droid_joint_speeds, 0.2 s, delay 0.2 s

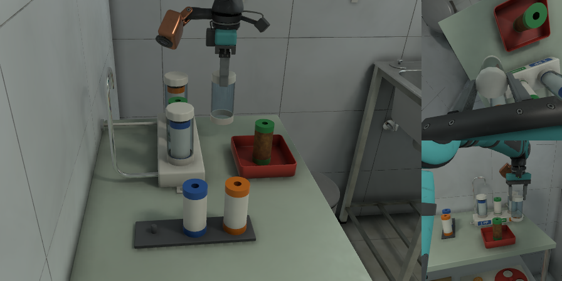R joints -14 16 83 0 81 -30, 800 178 169, 0 0 -100, -69 73 0, 58. Camera 157 878 536, 60 -62 -50, -71 -71 3

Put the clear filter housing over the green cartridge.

[-0.15, 0.11, -0.45, 0.00, 0.34, 0.17, 0.56]
